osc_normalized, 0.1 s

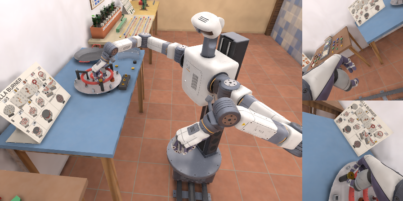R 602 -372 115, 0 0 -100, 100 2 0, 11, tips 14 28 125, 16 63 126, 7 45 70, -10 42 62, -21 41 56. L 420 410 223, 0 -1 -100, -94 34 0, 25, tips 15 -27 124, 24 -67 126, 7 -67 126, -10 -40 66, -21 -40 60. Base. Camera 709 778 819, -30 -72 -63, -92 39 -1

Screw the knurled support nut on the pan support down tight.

[0.000, 0.000, 0.000, 0.000, 0.000, 0.000, 0.67, 0.002, -0.014, -0.005, 0.001, 0.010, -0.005, 0.000, 0.000, 0.000, 0.000, 0.000, 0.000, 0.000, 0.000, 0.000, 0.000, 0.000, 0.000, 0.000, 0.000, 0.000, 0.48, 0.000, 0.000, 0.000, 0.000, 0.000, 0.000, 0.000, 0.000, 0.000, 0.000, 0.000, 0.000, 0.000, 0.000, 0.000, 0.000, 0.000, 0.000]
